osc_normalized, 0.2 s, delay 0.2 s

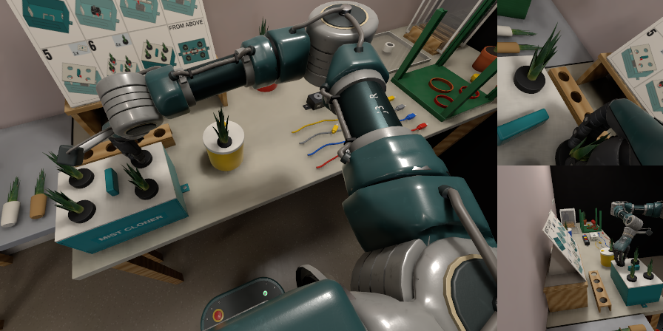R 483 106 145, 0 0 -100, 85 52 0, 10, tips 16 34 124, 23 58 125, 6 60 125, -10 42 59, -21 40 54. Base. Head -22 57. Camera 117 -28 557, 50 -20 -84, -37 -93 0

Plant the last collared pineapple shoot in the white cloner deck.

[0.000, 0.000, 0.000, 0.000, 0.000, 0.000, 0.68, 0.002, -0.020, 0.000, 0.002, 0.016, 0.001, 0.000, 0.013, 0.000, 0.000, 0.000, 0.000, 0.000, 0.000, 0.000, 0.000, 0.000, 0.000, 0.000, 0.000]
